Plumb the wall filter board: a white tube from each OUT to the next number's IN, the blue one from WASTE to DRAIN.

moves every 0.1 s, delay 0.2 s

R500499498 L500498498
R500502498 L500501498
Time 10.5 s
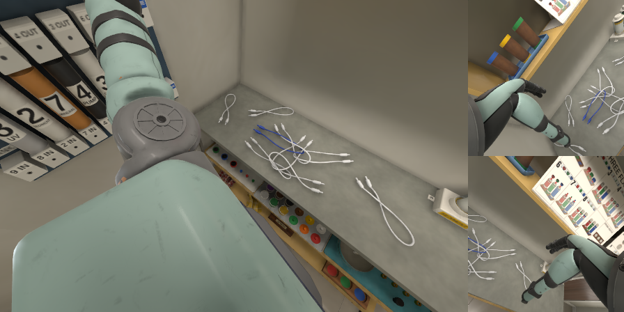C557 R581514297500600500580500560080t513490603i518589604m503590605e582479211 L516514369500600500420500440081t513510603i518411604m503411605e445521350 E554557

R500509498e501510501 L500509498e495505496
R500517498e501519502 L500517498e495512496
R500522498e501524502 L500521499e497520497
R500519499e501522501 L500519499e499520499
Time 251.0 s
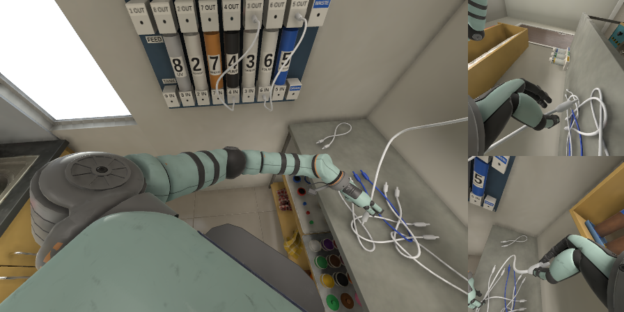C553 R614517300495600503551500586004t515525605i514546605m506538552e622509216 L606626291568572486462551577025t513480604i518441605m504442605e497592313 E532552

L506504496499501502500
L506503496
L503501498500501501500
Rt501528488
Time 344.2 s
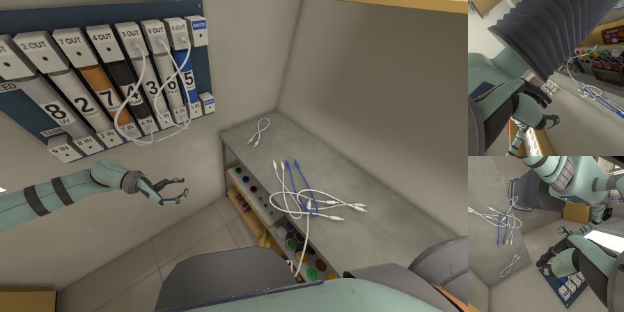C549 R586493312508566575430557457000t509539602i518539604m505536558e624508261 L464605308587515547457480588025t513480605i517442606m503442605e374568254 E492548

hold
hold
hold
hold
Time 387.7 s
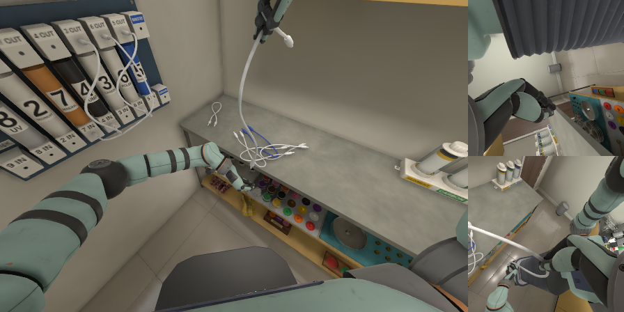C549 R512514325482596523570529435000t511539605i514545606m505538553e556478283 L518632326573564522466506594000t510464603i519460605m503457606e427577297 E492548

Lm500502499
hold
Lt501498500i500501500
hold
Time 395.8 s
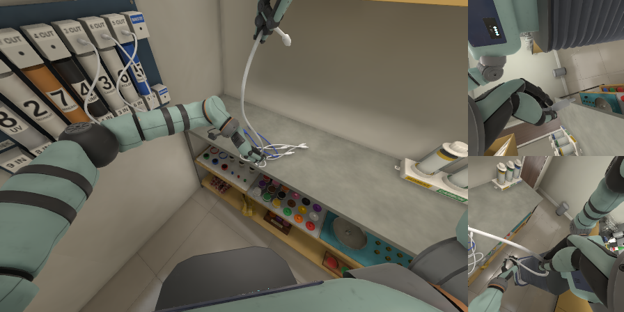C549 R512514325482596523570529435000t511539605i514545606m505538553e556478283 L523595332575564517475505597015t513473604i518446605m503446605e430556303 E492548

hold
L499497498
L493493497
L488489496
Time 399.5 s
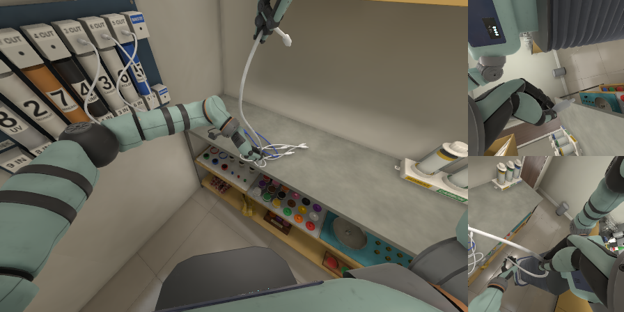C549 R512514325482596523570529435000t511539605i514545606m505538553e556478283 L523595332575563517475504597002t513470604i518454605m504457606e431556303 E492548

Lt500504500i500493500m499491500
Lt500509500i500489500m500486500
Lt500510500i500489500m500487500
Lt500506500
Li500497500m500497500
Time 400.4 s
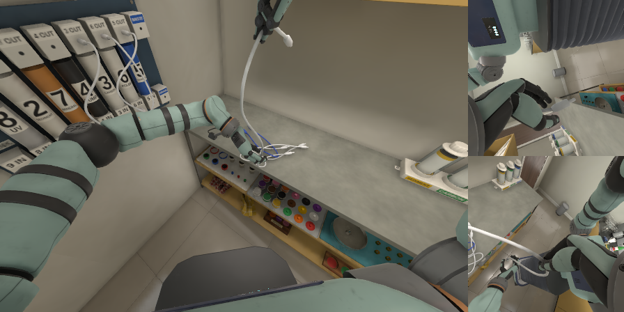C549 R512514325482596523570529435000t511539605i514545606m505538553e556478283 L523595332575563517475504597025t512479604i518442605m503442605e431556303 E492548

L493492497
L497496498500500500500
hold
hold
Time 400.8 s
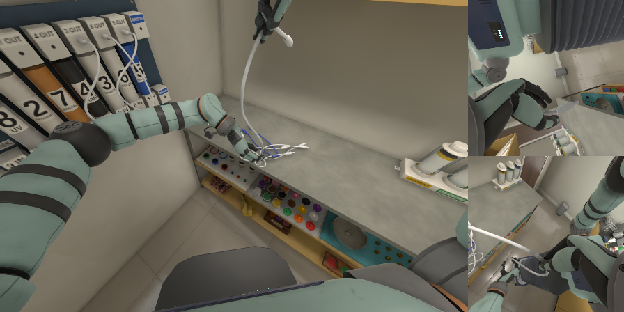C549 R512514325482596523570529435000t511539605i514545606m505538553e556478283 L520592331576563516475505597025t512480604i518442605m503442605e428555303 E492548

hold
hold
L503502500
L506504501
L507505501
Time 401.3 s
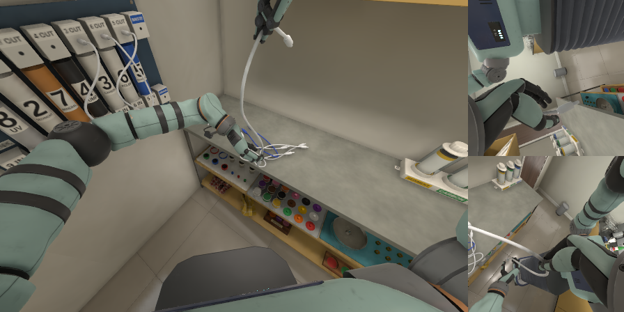C549 R512514325482596523570529435000t511539605i514545606m505538553e556478283 L520592331576563517475505597025t512480604i518442605m503442605e427554303 E492548

L507505500500500499500
L504502500
hold
hold
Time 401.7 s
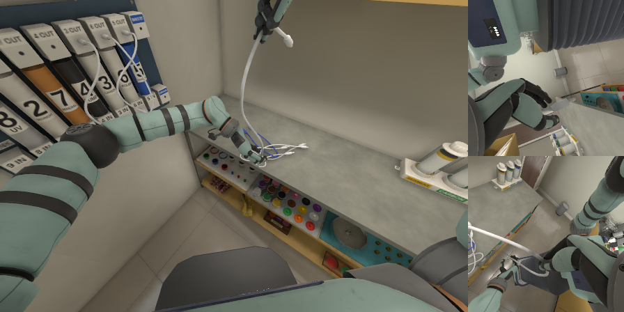C549 R512514325482596523570529435000t511539605i514545606m505538553e556478283 L523595332576562516475506597025t512480604i518442605m503442605e431556303 E492548

Lt500498500i500502500m500503500
Lt500496500i500505500m500505500
Lt500496500m500505500
Lt500496500i500505500m500506500
Lt500497500i500505500m500506500
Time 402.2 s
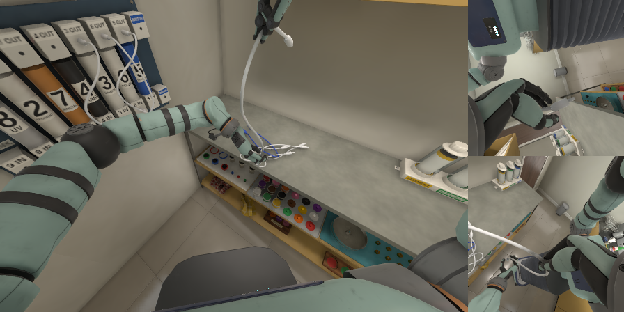C549 R512514325482596523570529435000t511539605i514545606m505538553e556478283 L524595332576562516475506597020t513477604i518445605m503445606e431556303 E492548

Lt500497500i500505500m500506500
Lt500497500i500505500m500506500
Lt500496500i500505500m500506500
Lt500496500i500505500m500506499
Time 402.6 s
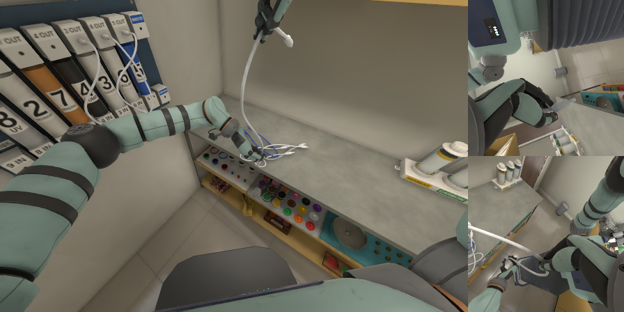C549 R512514325482596523570529435000t511539605i514545606m505538553e556478283 L523595332576562516475506597010t513473604i518451605m503452606e431556303 E492548

Lt500501500i500501499m500506499
Lm500506500
Lt501494499i499505499m500502499
Lt501490497i499507498m500501498
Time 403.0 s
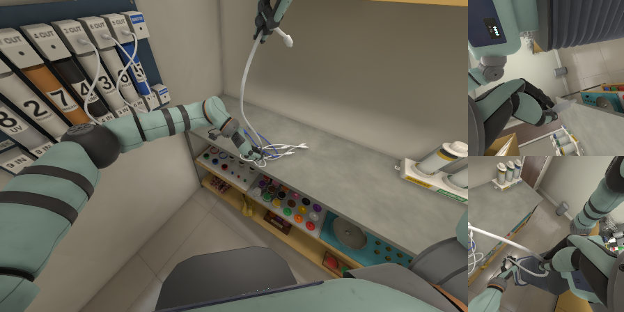C549 R512514325482596523570529435000t511539605i514545606m505538553e556478283 L523595332576562516475506597005t512474605i518454605m503458606e431556303 E492548

Lt501490498
Li500506498
hold
hold
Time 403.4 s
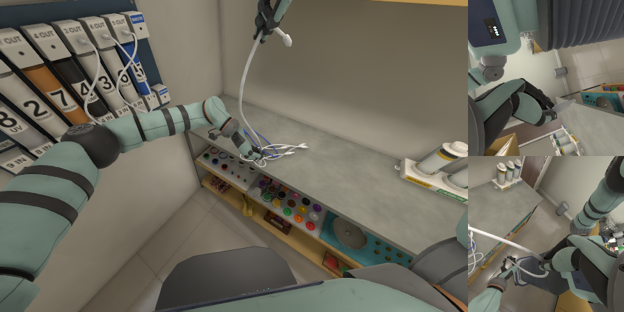C549 R512514325482596523570529435000t511539605i514545606m505538553e556478283 L523595332576562516475506597002t512472604i517455605m503458605e431556303 E492548

hold
Lt501496499i499501499m500498500
Lt501503500i500493500m500490501
Lt501508500i500488500m500485500
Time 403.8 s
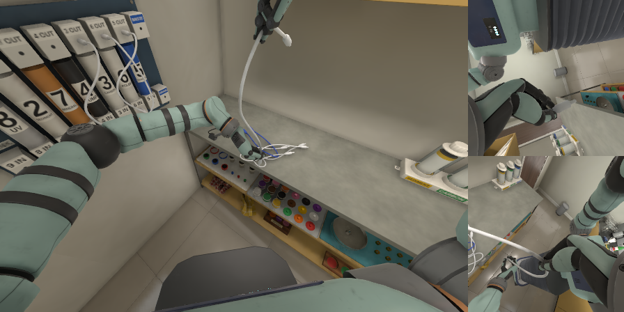C549 R512514325482596523570529435000t511539605i514545606m505538553e556478283 L523595332576562516475506597002t512471605i518455606m503458605e431556303 E492548

Lt500509500i500488500m501486500
Lt500506500i500492500m501492500
Li500497500m500497500
hold
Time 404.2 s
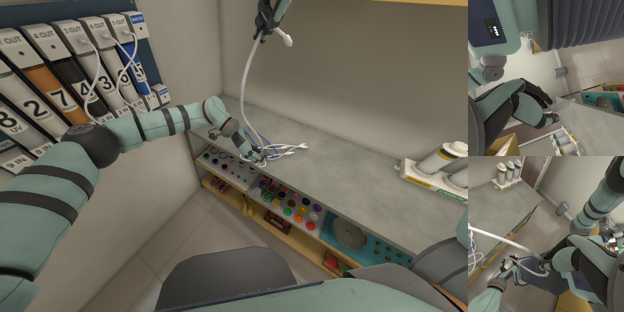C549 R512514325482596523570529435000t511539605i514545606m505538553e556478283 L523595332576562516475506597022t513478605i518443606m503443605e431556303 E492548

L499498498
L494494497501500500500
L489490496
L491492497
hold
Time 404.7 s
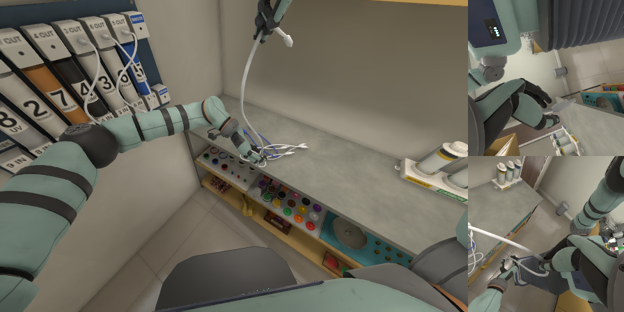C549 R512514325482596523570529435000t511539605i514545606m505538553e556478283 L522594332576562517475505597025t513479605i518442606m503442605e429556303 E492548

L500498499
hold
hold
hold
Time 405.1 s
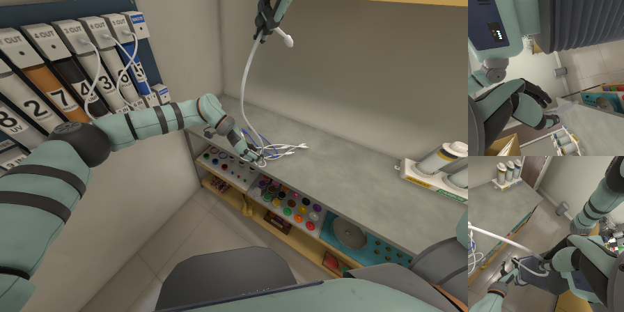C549 R512514325483596523570528435000t511539605i514545606m505538553e556478283 L520592332576562517475505597025t513479605i518442606m503442605e427555303 E492548

hold
L503501499500500501500
L507504499
L509505500
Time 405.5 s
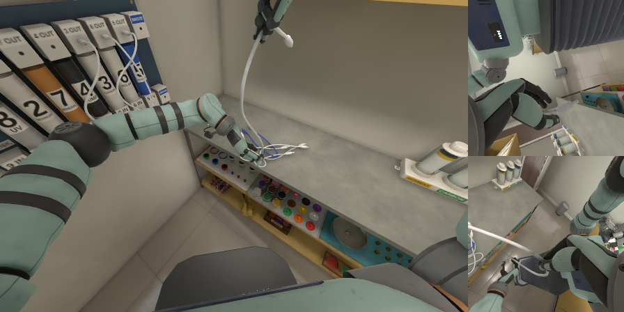C549 R512514325482596523570529435000t511539605i514545606m505538553e556478283 L520593332576562517475505597025t513479605i518442606m503442605e427555303 E492548

L509505500
hold
hold
Lt500496500i500504500m500503500
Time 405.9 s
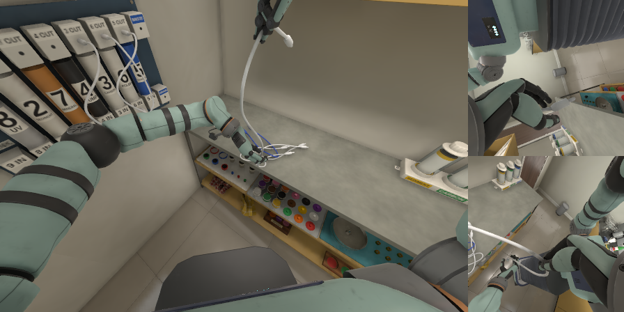C549 R512514325482596523570529435000t511539605i514545606m505538553e556478283 L524595332576563517475505597025t513479605i518442606m503442605e431556303 E492548

Lt500494500i500506500m500505500
L500499498t500494500i500506500m500505500
Lt500495500i500506500m500505500
Lt500495500i500506500m500505500
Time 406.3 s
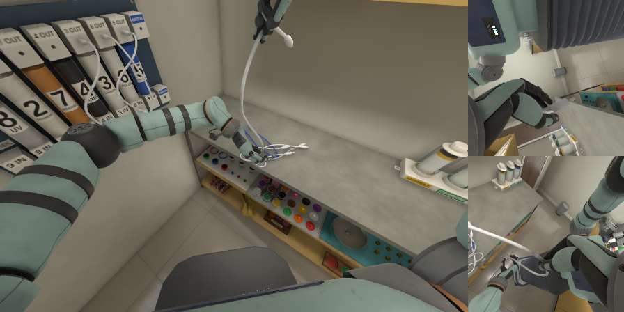C549 R512514325482596523570528435000t511539605i514545606m505538553e556478283 L524595332576563517475505597017t513476605i518446606m503445605e431556303 E492548

Lt500495500i500506500m500505500
Lt500495500i500507500m500505500
Lt500500499i500502499m500505500
Lm500505500
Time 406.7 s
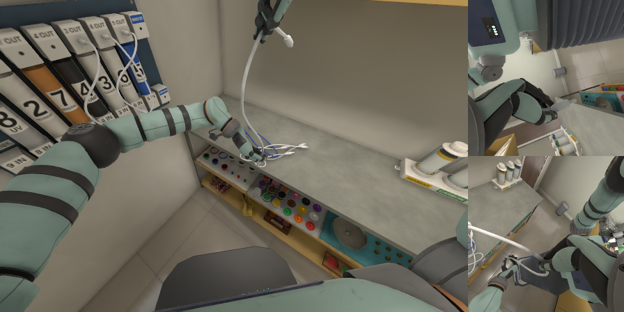C549 R512514325482596523570529435000t511539605i514545606m505538553e556478283 L524595332576563517475505597008t513471605i518451606m503451605e431556303 E492548

Lt500500499m500506499
Lm500506500
Lm500505500
Lt501496499i499503499m500500499
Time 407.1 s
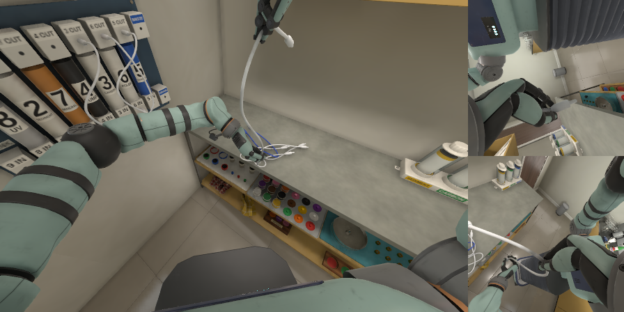C549 R512514325482596523570529435000t511539605i514545606m505538553e556478283 L524595332576563517475505597005t512473604i518452606m503458605e431556303 E492548

Lt501491498i499507498m501501498
Lt501490498
Lt501491498
hold
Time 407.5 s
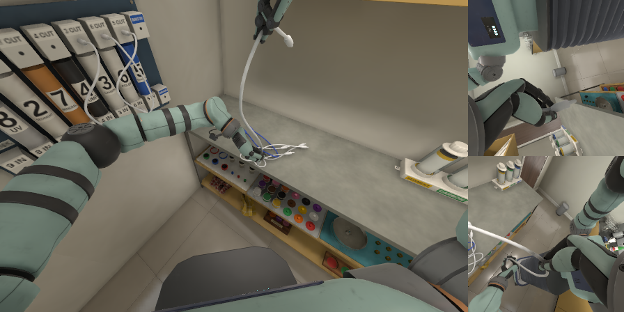C549 R512514325482596523570529435000t511539605i514545606m505538553e556478283 L524595332576563517475505597002t512471604i518453605m504459604e431556303 E492548

Lt501491497i500507497m500502499
hold
R499500499500501500500 L497498497t501490497i500508497m500503499
R490506501499507502500 L481497489497498496500
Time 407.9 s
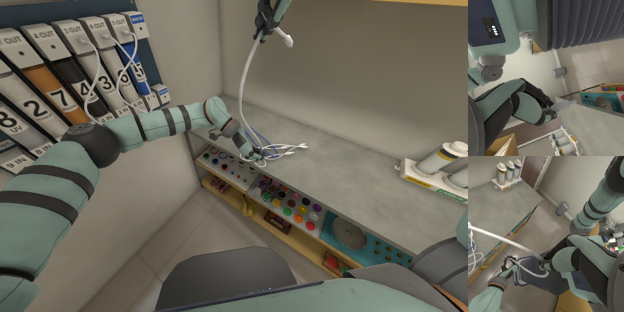C549 R512514325482596523570529435000t511539605i514545606m505538553e556478283 L524595332576563517475505597002t512470604i518453605m504459604e431556303 E492548

R480512504499514505500 L464496481494496491500
R474515506499517506500 L455495478493495488500t502488496i499509497e446516480
R473516506499517506500i506471484 L455495477492495488500t502486495i498510496m500503498
R474516505499516506500 L459494479494496490500t503484494i498511496m500504498
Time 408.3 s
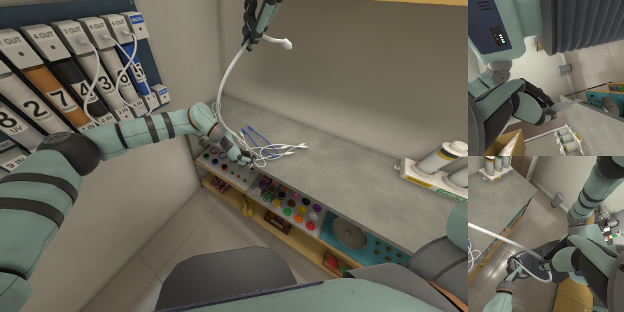C549 R506518327481595524559531425000t511539605i514545606m505538553e554481288 L514594327580557517471512595001t512471604i519453605m504460604e419559300 E492548

R477515504499516507500 L464492482496497492500t503483493i498512495
R479515505499517507500 L467490484498497495500m500504498
R479516505498517507500 L466488486500496498500t503483494
R478515505498517507500 L464484490502496501500
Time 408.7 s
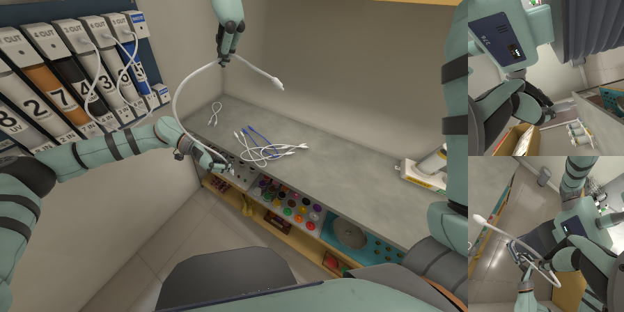C549 R495526330479594527535533412000t510539605i514545606m505538553e553489297 L497591318586547519467524591000t511469604i517453605m504461604e400564288 E492548

R477515506499517506500 L462481492504496504500
R476516506499517506500 L461478493507496507500
R476516505499517507500 L460475495509496509500
R477515505499516507500 L459471497511496512500
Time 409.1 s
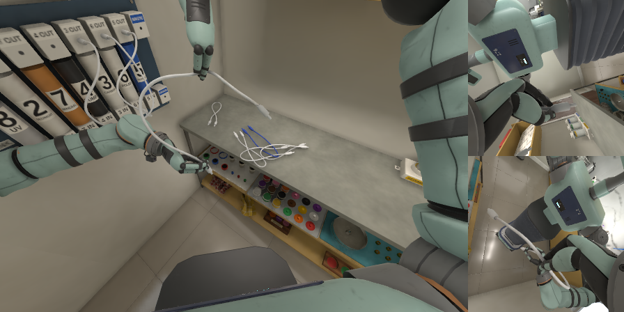C549 R483534334478593531504532405000t510539605i514545606m505538553e549498305 L477583314582550529459516590000t511469604i516453605m503462603e383555273 E492548

R479515506499516506500 L459468499513495515500
R479515506500517506500 L459467501514495517500
R478516505500517507500 L459466502515495518500
R477516506499516507500 L462467503515495518500
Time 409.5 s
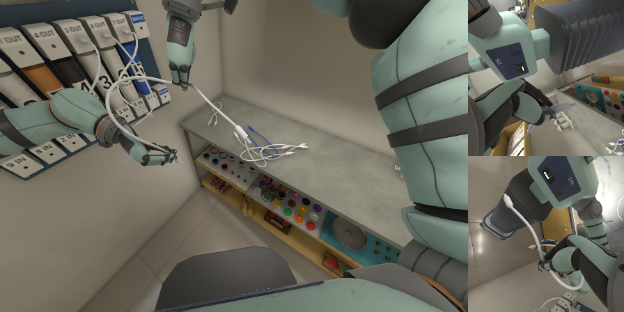C549 R474541336478591534480530407000t510539605i514544606m505538553e547503308 L461573314570557543452493587000t511469604i516453605m503462603e376543263 E492548

R477515506499516507500 L464468504515496518500
R477515506499517506500 L464469504515496518500
R477516506499517506500 L464470503514495518500
R477516506500516507500 L465470503514495517500
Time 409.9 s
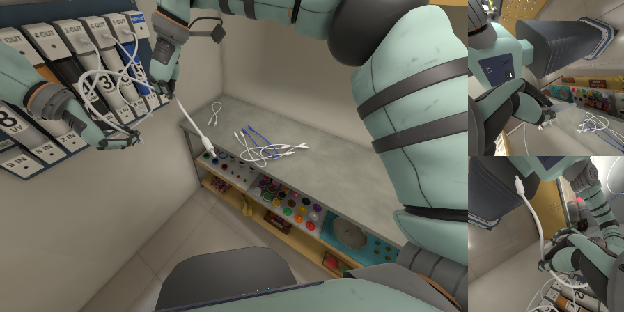C549 R462548339478590538454525415000t510539605i514544606m505538553e545509311 L442559317550562561453461579000t511469604i516453605m503463603e373530250 E492548

R478515505500516507500 L465469503515495517500
R478515506499517506500 L465469503515495518500
R478516506499517506500 L465470503514495518500
R477516506500516506500 L464471504514495518500
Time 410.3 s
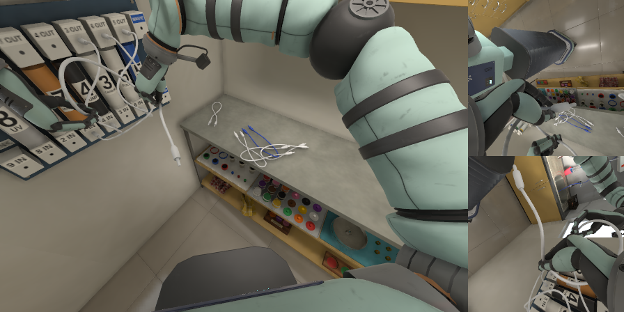C549 R452555342480589541432517429000t510539605i514545606m505538553e541514312 L425547319529557577461433564000t511469604i516453605m503463603e373523240 E492548

R477515506500516506500 L464471504515495518500
R477515506500517507500 L464470504515495517500
R477515506500516507500 L465471504515495517500i501509497m501503499
R480513505500515506500 L469473503513495516500
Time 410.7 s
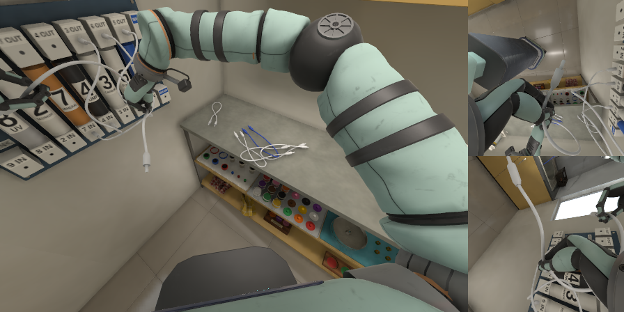C549 R441563346483588544414509449000t510539605i514544606m505538553e534519312 L408534321509544589478413545000t512465603i516458604m503462603e373520233 E492548

R484511505500513504500 L473477502511496514500m500503499
R489507503500508503500 L482484502508497510500t502488495m500504498
R495504501501505502500 L491490501505498506500t502490496i498506497m500503499
R499501500 L497494500t501495499i498503499m500502500
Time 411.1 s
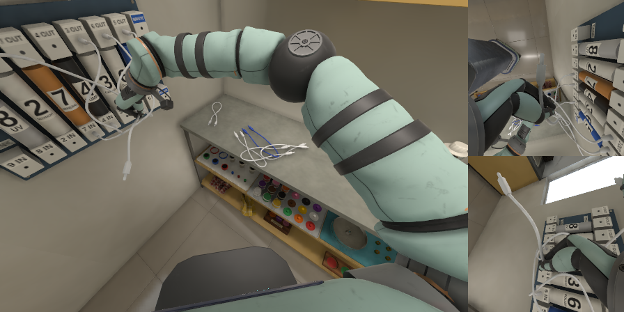C549 R432569348486588545405501468000t510539605i514545606m505538553e527522310 L394524323496528596496404527000t512464603i519459604m504462604e373520228 E492548

R501499500 L500496499502500501500t501497499i498502499m500501500
R501499499500500500500 Li499504499
Lm500502499
R502498499
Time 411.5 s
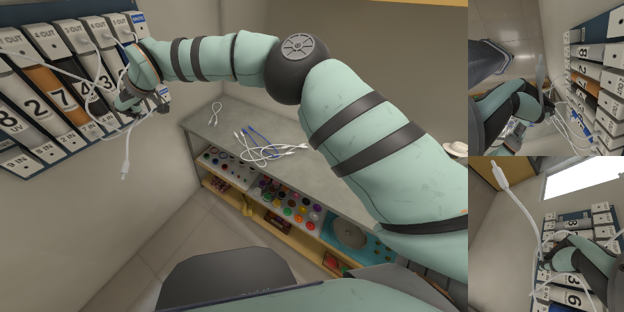C549 R430570349486588546404500471000t510539605i514545606m505538553e525523309 L392522323494524597499403524000t513465603i518457605m503462605e373520227 E492548

Lt501495499
hold
hold
L503498499i499505498m501503499
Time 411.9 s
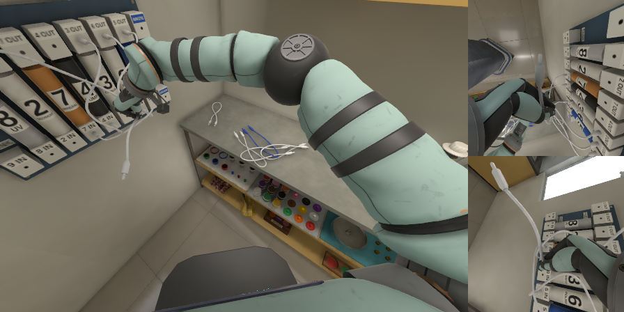C549 R430570349486588546404500471000t510539605i514545606m505538553e525523310 L392522323494524597499403524000t513465604i518458605m503462605e373520227 E492548

R503498499 L504498499t501494498
hold
hold
hold
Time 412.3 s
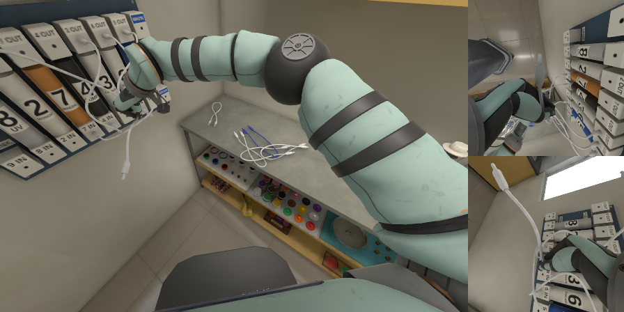C549 R431570349486588546404500471000t510539605i514545606m505538553e525523310 L392522323494524597499403524000t512465604i517458605m504462605e373520227 E492548

E506496
E524484
E543471
E549467
E536476
